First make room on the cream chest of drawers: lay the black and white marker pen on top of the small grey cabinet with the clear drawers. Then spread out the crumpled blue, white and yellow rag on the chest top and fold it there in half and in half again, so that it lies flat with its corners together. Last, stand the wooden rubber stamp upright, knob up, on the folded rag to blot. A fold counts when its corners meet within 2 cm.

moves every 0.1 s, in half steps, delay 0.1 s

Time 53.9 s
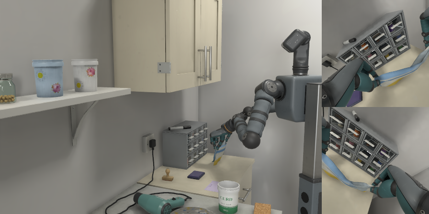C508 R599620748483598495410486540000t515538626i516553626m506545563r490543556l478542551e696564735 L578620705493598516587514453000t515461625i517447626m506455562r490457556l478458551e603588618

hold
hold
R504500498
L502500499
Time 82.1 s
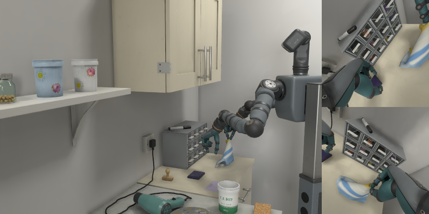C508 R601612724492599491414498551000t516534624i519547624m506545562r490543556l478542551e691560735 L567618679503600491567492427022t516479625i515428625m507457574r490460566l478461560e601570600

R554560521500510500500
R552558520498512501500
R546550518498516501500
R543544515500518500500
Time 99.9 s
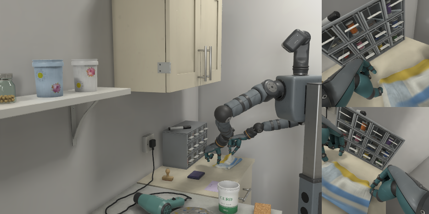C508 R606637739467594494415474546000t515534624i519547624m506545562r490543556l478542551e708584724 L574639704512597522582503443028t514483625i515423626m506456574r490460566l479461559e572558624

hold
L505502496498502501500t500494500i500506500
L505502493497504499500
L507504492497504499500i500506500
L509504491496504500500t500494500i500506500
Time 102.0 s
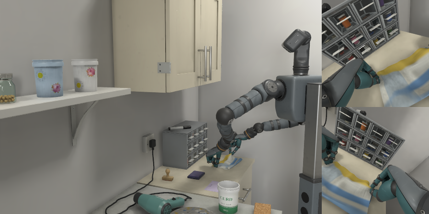C508 R606638739468594494415474546000t515534624i519547624m506545562r490543556l478542551e708584724 L577645700513598517579501438000t515457626i516446626m506456574r490460566l479461559e573561623

L507506492i501507498
Lt500494498i501506498
L507506492t500490497i501511497m500500498r500500498l500500499
Lt501487496i502514495m500500497r500500497l500500497
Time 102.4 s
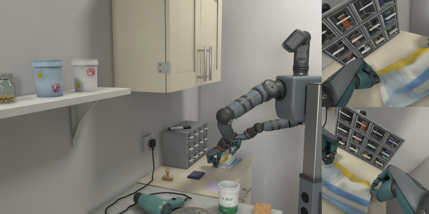C508 R606638739467594494415474546000t515534624i519547624m506545562r490543556l478542551e708584724 L577645700512598517579501438000t516455625i517445626m506456574r490460566l479461559e573561623

L507504492m500500497
L507504492t501488496m500500497r500500497l501500497
L507504492m500500497r500500497l501499498
Lm500500497l501499498
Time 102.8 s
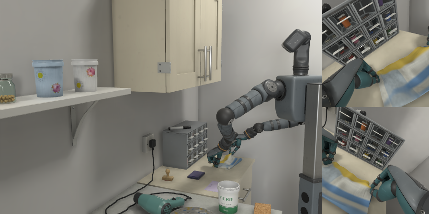C508 R606638739467594494415474546000t515534624i519547624m506545562r490543556l478542551e708584724 L578645699512598517579501438000t515454625i517445627m506456570r490460562l479461556e574561622

L506504495m500500497r500500497l500500498
Lm500500497l500500498
Lm500500497r500499497l500500498
Lm500500497l500499498
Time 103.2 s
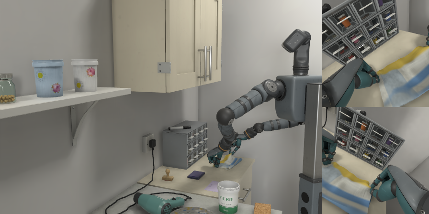C508 R606638739467594494415474546000t515534624i519547624m506545562r490543556l478542551e708584724 L578645699512598517579501438000t515454625i517445627m506456566r490460559l479460553e574561622

Lm500500497r500499498
Ll500499499
Lm500499498r499499499l500499499
Lr499499499
Lt501489496
L505498496t501497499i501506498m500500502r500500501l500500501
L505492496499498498500t500513500i499493499m500501504r500501506l501502503
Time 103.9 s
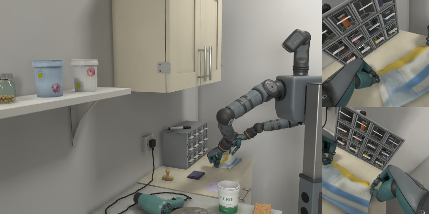C508 R606638739468594494415474546000t515534624i519547624m506545562r490543556l478542551e708584724 L578645699512598517579501438000t515454625i517445627m506455563r490458556l478458551e574561622

L500488500t500523500i498483499m500503508r500501505l501502507
L499486503t500518500i498480500m500501508
L497492504t500516499i499487500r500500502l500501504
L497496504m500499503r500500502
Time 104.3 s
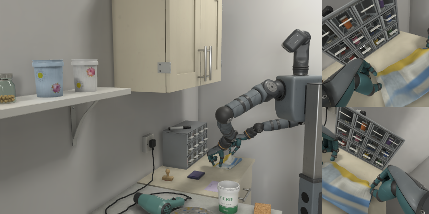C508 R606637739467594494415474546000t515534624i519547624m506545562r490543556l478542551e708584724 L578643699513598517579500439016t515474625i515428626m506457571r490459562l479461558e573559623

Lm500500502r500500502l500500502
Lr500500502
Lr500500502
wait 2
Lr500501501
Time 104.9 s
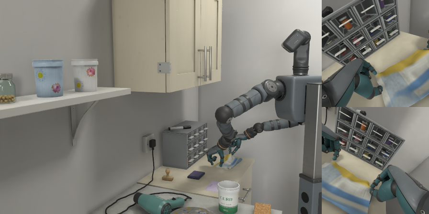C508 R606638739468594494415474546000t515534624i519547624m506545562r490543556l478542551e708584724 L577643700513598517579500439023t515479624i515427626m506457574r490460566l478461560e572559623

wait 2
L505506497t500495500i500506500
L506512495
L505514496i500506500
L505510497t500496500i500507499
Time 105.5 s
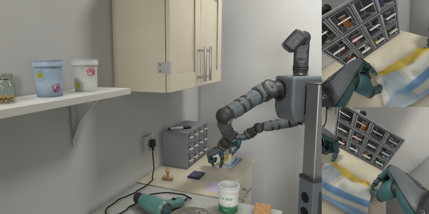C508 R606638739468594494415474546000t515534624i519547624m506545562r490543556l478542551e708584724 L578644699513598517579500439016t515475624i515431626m506457574r490460566l479461560e573560623

L504506498i500506500
L505506496t500497500i500506500
Lt500496500i500505500
L505506496i501506500
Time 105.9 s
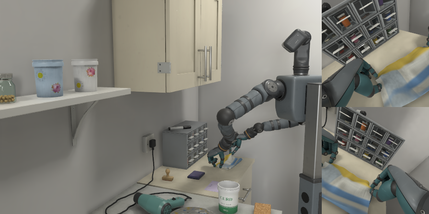C508 R606638739467594494415474546000t515534624i519547624m506545562r490543556l478542551e708584724 L578645699513598517579500439011t515473624i515438626m506457574r490460566l479461560e574562622

Lt500496500i501506500
L504506494t500496500i501506500
L504506494t499496500i500506500
L505506496t499496500i500506499
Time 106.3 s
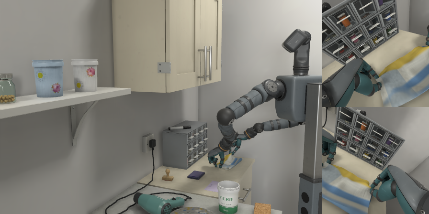C508 R606638739468594494415474546000t515534624i519547624m506545562r490543556l478542551e708584724 L579645699513598517579500439004t516469624i516445626m506457574r490460566l479461560e574561622

L505504496t499496500i501506499
L505504496t499496500i501506498
L505506496t499496500
Lt499499500i499500500
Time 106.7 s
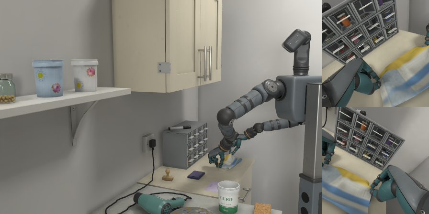C508 R606638739468594494415474546000t515534624i519547624m506545562r490543556l478542551e707584724 L579645699513598517579500439000t516466625i517450625m506457574r490460566l479461560e574561622

L504506494t500495499i501504499m500500499r500500499l500500499
Lt500491497i501510497m500500497r500500497l501500497
Lt500490497i502511496
Lm500500497r500500497
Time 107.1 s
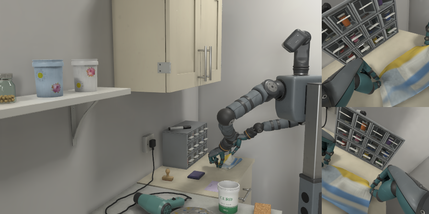C508 R606638739467594494415474546000t515534624i519547624m506545562r490543556l478542551e707584724 L579645699513598517579500439000t516465624i517450625m506456572r490460564l479461558e574561622

Lm500500497r500500497l501500497
Lm500500497
Lm500500497r500500497
Lm500500497r500499497l500500498
Lm500500497l500500498
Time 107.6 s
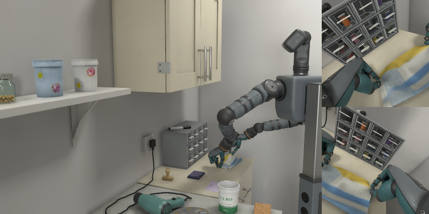C508 R606638739467594494415474546000t515534624i519547624m506545562r490543556l478542551e708584724 L579645699513598517579500439000t516465624i517450625m506456568r490460561l479461555e574561622

Lm500500497r500499497l500500498
R504498498499500498500 L503502496m500500497l500499498
R509490496495502494500 L506490495496500497500m500499498r500499498
R515482490491504486500 L509474491494500492500m500499498e474458515
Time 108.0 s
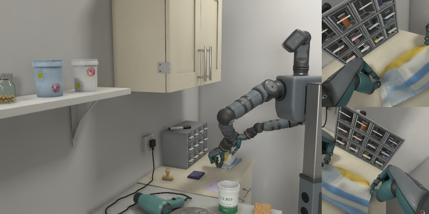C508 R606637738468595494415474546000t515534624i519547624m506545562r490543556l478542551e708583724 L579645698513598517579500439000t516465624i517450625m506456564r490459557l479460552e574561622

R523476487488504479500e497472526 L513458489493500486500m500499499r500499499l500499499
R528472484486504476500 L521450488490500480500r499498499
R532472483485504474500 L528454484486500476500l500499499
R531478481484504472500 L533464482485500474500
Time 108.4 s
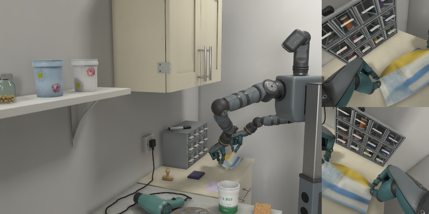C508 R611633736481597486414490550000t515534624i519547624m506545562r490543556l478542551e708579729 L582637696523597511579488439000t516465624i517450625m506455563r490458556l478459551e567548627

R525482483489502477500 L528472484488500479500
R518486487492500484500 L520482486491500486500
R512492492 L511490490494500492500
hold
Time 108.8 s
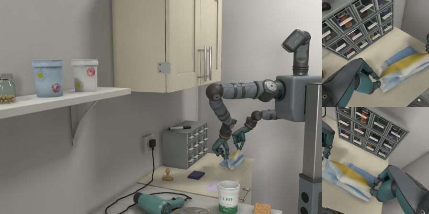C508 R616629732497597477415510552000t515534624i519547624m506545562r490543556l478542551e706574732 L588631693537593502576471442000t516465624i517450625m506455563r490457556l478458551e563533636

L503498496500500500500
hold
L502498499
hold
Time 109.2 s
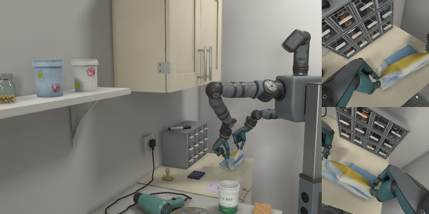C508 R617629732498597477415510552000t515534624i519547624m506545562r490543556l478542551e707574732 L589631692539592501575469442000t516465624i517450625m506455563r490457556l478458551e563532637

hold
hold
R500502500 L502500499496496506500
R496504502 L501502502490492511500
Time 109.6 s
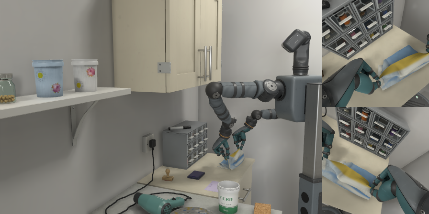C508 R617629732498597477415510552000t515534624i519547624m506545562r490543556l478542551e707574732 L588631693538593501576469442000t516465624i517450625m506455563r490457556l478458551e563532637

R493504503501498502500 L498502501485488516500
R492504506502496504500 L499502498481488516500
R493506508 L504504503481488516500
R493506508502498504500 L503506507480486518500
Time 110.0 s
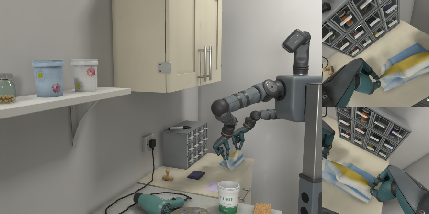C508 R615630733497597477414509550000t515534624i519547624m506545562r490543556l478542551e705574731 L588632693528596493584472453000t516465624i517450625m506455563r490457556l478458551e568552626

R491492513502498504500 L500490513484488517500
R488468521501498502500 L495464522489494510500
R486444531501498502500 L489444528496500500500e490498534
R486430536 L485430534500502496500e479478530
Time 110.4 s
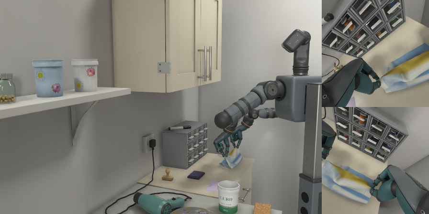C508 R612626737496597478413507549000t515534624i519547624m506545562r490543556l478542551e703573732 L587627697520597485589476461000t516465624i517450625m506455563r490457556l478458551e573567631

R488424539500498500500 L485422538503504492500e480476527
R488422539 L485420538505504491500e486484527
R488424539 L485422538505504491500
R488424539 L485422538505504491500
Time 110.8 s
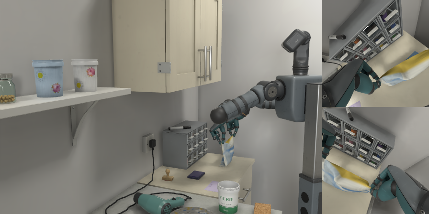C508 R609610746496597478413507548000t515534624i519547624m506545562r490543556l478542551e700564736 L583610705525596486586471458000t516465624i517450625m506455563r490457556l478458551e569562637

R490432534 L490432534503504492500
R493448523500498500500 L492448524504504494500
R498468514 L496466515503502496500e493488517
R502486504
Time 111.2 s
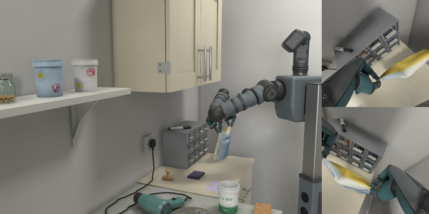C508 R606597754496597478412507547000t515534624i519547624m506545562r490543556l478542551e696556738 L581597712530595488583468455000t516465624i517450625m506455563r490457556l478458551e568561644

L502496499
R504500498
hold
hold
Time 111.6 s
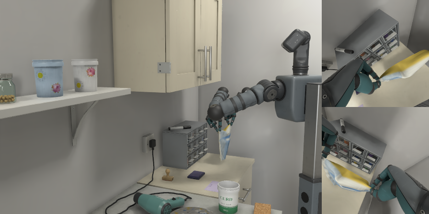C508 R606596754496597478412507547000t515534624i519547624m506545562r490543556l478542551e695555739 L581596713530594488583467455000t516465624i517450625m506455563r490457556l478458551e567560645

hold
R504498498
hold
hold
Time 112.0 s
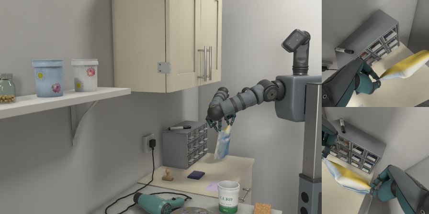C508 R606596754496597478412507547000t515534624i519547624m506545562r490543556l478542551e695555738 L580596713530595488583468455000t516465624i517450625m506455563r490457556l478458551e567560645

hold
hold
hold
hold
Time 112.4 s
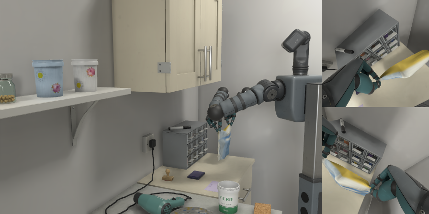C508 R606596754496597478412507547000t515534624i519547624m506545562r490543556l478542551e695555739 L580596713530595488583468455000t516465624i517450625m506455563r490457556l478458551e567560645

hold
hold
hold
hold
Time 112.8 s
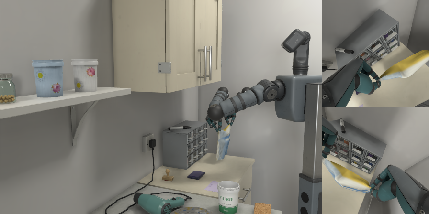C508 R606596754496597478412507547000t515534624i519547624m506545562r490543556l478542551e695554739 L580596713530595488583468455000t516465624i517450625m506455563r490457556l478458551e567560645

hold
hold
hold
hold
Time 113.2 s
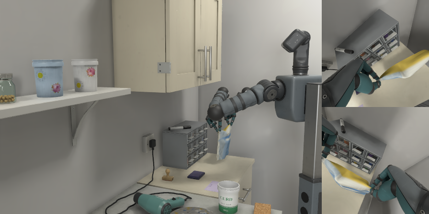C508 R606596754496597478412507547000t515534624i519547624m506545562r490543556l478542551e695554739 L580596713530595488583468455000t516465624i517450625m506455563r490457556l478458551e567560645

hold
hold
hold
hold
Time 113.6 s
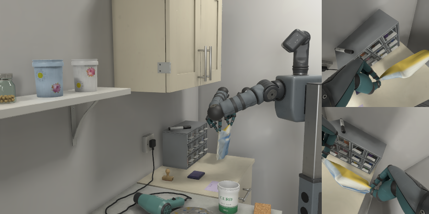C508 R606596754496597478412507547000t515534624i519547624m506545562r490543556l478542551e695555739 L580596713530595488583468455000t516465624i517450625m506455563r490457556l478458551e567560645

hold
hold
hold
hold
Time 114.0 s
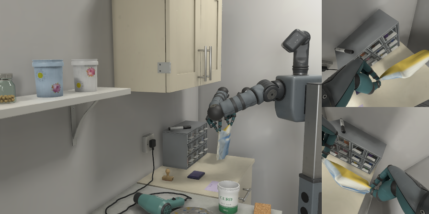C508 R606596754496597478412507547000t515534624i519547624m506545562r490543556l478542551e695555739 L580596713530595488583468455000t516465624i517450625m506455563r490457556l478458551e567560645

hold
R515512490 L515512490
R529526482 L527526483
R535534476 L535534476
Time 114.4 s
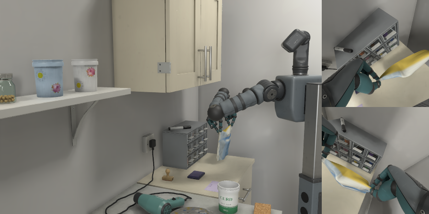C508 R608598753496597478412507547000t515534624i519547624m506545562r490543556l478542551e696555739 L582598712530594488583467455000t516465624i517450625m506455563r490457556l478458551e567560644

R537536476e533518504 L536536474501502497500
R536540474499500498500 L536540474
R537542476498500496500 L537542476501502497500
R537546476 L537546476500502496500
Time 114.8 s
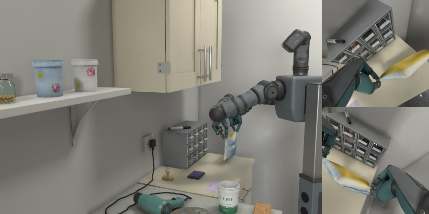C508 R615607748497597478412508548000t515534624i519547624m506545562r490543556l478542551e704560739 L589607706531594488582467454000t516465624i517450625m506455563r490457556l478458551e568561639

R539548475498500496500 L539548475499500494500
R541548474498500496500 L539548475499500494500
R539548475498500496500 L539548475500502496500
R540548476498500496500 L539548475500502496500
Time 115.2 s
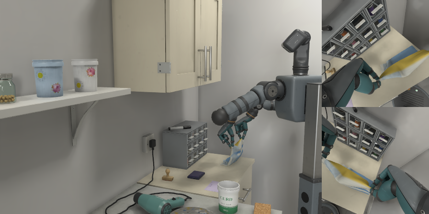C508 R623617742499597477413511548000t515534624i519547624m506545562r490543556l478542551e712566738 L597617701535593487580463453000t516465624i517450625m506455563r490457556l478458551e570564635

R540548476498500496500 L537546476500502496500
R533540477496500497500 L534540479500502496500
R525532483 L527532483500502496500
R515518490499500498500 L515518490
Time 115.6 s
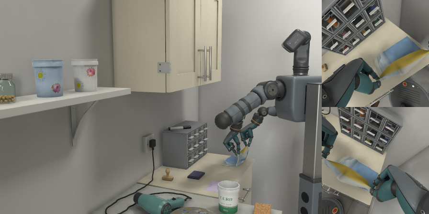C508 R630627737501597475413514547000t515534624i519547624m506545562r490543556l478542551e718571735 L605627696539591486578460452000t516465624i517450625m506455563r490457556l478458551e573568631

hold
hold
hold
hold
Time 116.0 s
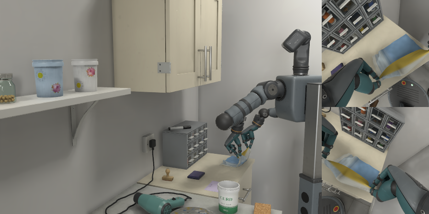C508 R631628737502597475413514547000t515534624i519547624m506545562r490543556l478542551e719572734 L606629696539591486578459452000t516465624i517450625m506455563r490457556l478458551e574569630

R504500498
R500500500502500504500 L500500500504500503500
R495502504503500507500 L495502503508500507500
R489504510507502510500 L489504505515502513500
R483506515509504514500 L486506507522504518500
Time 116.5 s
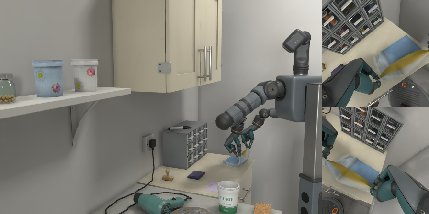C508 R631629737500597476413511547000t515534624i519547624m506545562r490543556l478542551e719573734 L605629696537592489578462451000t516465624i517450625m506455563r490457556l478458551e574568630

R478508515509504518500 L482506509524504522500
R478508515510504520500 L481506511526504523500
R479510517512502521500 L481510511525502524500
R478512515512502521500 L481514511522502527500
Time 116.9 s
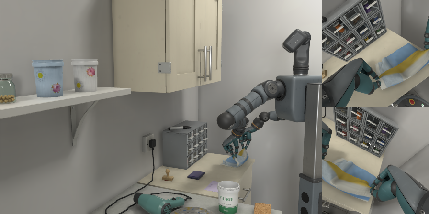C508 R625631741488598483414498550000t515534624i519547624m506545562r490543556l478542551e719576732 L600631699523597505581484443000t516465624i517450625m506455563r490457556l478458551e575567625

R478514515512502521500 L479514512523500529500
R477516513510500522500 L479514512521500530500e524526491
R477516513511500519500 L479514512518500529500
R480514514511500519500 L481514511520500528500
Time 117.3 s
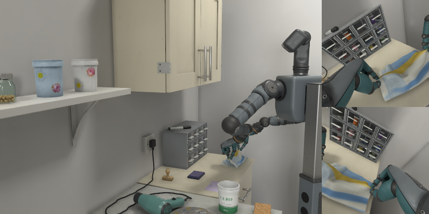C508 R620634745472596491416480550000t515534624i519547624m506545562r490543556l478542551e719580728 L595634703503598521581510442000t516465624i517450625m506455563r490457556l478458551e580572622

R483512510508500516500 L485514510516500524500
R490510507506500513500 L490510507510500517500
R493504503 L494504505508500512500
R500502500
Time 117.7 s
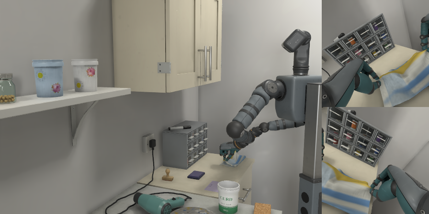C508 R615636748462592498418467548000t515534624i519547624m506545562r490543556l478542551e717584724 L590637706487594532578530445000t516465624i517450625m506455563r490457556l478458551e585577620

R502500499503502501500
hold
R502498499500500500500
hold
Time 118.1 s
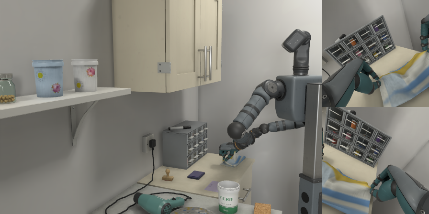C508 R614637748461592499419466548000t515534624i519547624m506545562r490543556l478542551e717585723 L590637706485593534577533445000t516465624i517450625m506455563r490457556l478458551e586577620

hold
hold
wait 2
R501508497496500495500 L502508499497500495500
R502516499492500488500 L502516499493500490500
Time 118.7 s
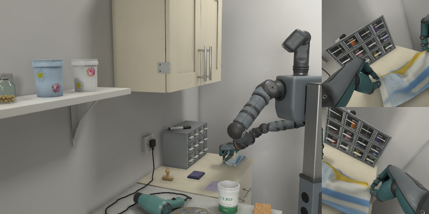C508 R614637748461592499419466548000t515534624i519547624m506545562r490543556l478542551e716585724 L590637706485593534577532445000t516465624i517450625m506455563r490457556l478458551e586577620

R500522500491500482500 L500522500490500485500
R502528499488500479500 L500526500487500482500
R502524499487500477500e458466524 L500524500486500480500
R502518499488500475500 L502518499485500478500
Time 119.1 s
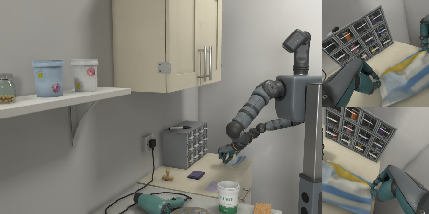C508 R615642748472596492416480550000t515534624i519547624m506545562r490543556l478542551e711581727 L590642706495596527580520443000t516465624i517450625m506455563r490457556l478458551e584577622

R502512499490500480500 L504512498487500482500
R503508496492500488500 L503508496491500486500
R505506497495500494500 L503506496
R505506497
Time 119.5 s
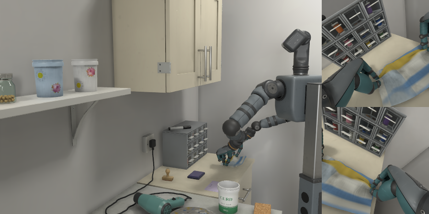C508 R615645748486598484414496551000t515534624i519547624m506545562r490543556l478542551e704575730 L590645706508598518581504442000t516464624i517450625m506455563r490457556l478458551e581575625

hold
hold
R504506498t500507498i499494497m500500501r500500501l500500501 L501504497t500493498i501507497m500500501r500500501l500500501
R500506500t500498499i498507501m500499505r500499504l500500503 L500504500t500502499i500495500m500501505r500501504
R498506501t500489500i497522502m500501507r500498508l501498507 L496504502t499512500i498482500m500501509r500502509l501502505
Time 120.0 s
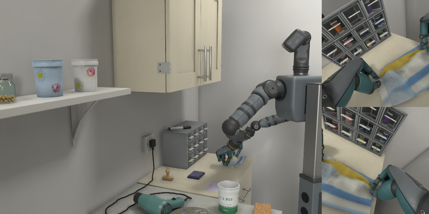C508 R615645748487598483414497551000t515534624i519547624m506545563r490543556l478542551e703575730 L590645706509598518581503442000t516464624i517450625m506455563r490457556l478458551e581574625

R499506503t500486500i498523501m500499509r500499506l501498504 L495504503t499516501i498477501m500499508r500501506l501503507
R498504501t500485501i498522500m500498505l500499503 L495504503t499517501i498477500m500500507
R500504500t500486501i499516499m500499504r500500502l500500502 L498504501t499515501i499484499r500500502
R500504500t499489501i499509500r500500502 L501504497t499513501m500501501l500500502
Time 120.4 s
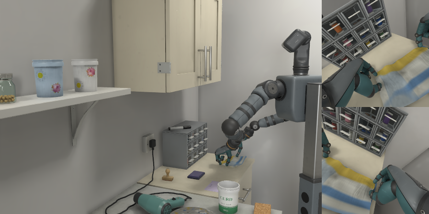C508 R613645749487598483414497551016t516526623i516569625m506544572r490541563l478540556e701574730 L589645707509598518581503442016t516473624i515429626m506455572r490459563l479461557e580574626

R500506500t499491500i500501500m500500502 L499504498t499511500i500501500m500500501
R500506500t498493501i500497501r500500502l501500501 L500506500i500504501r500501501
R500506500t498495501m500500501r500499501 L498506501i500505501r500501501
R500506500t498497501i500498500 Lt498503500
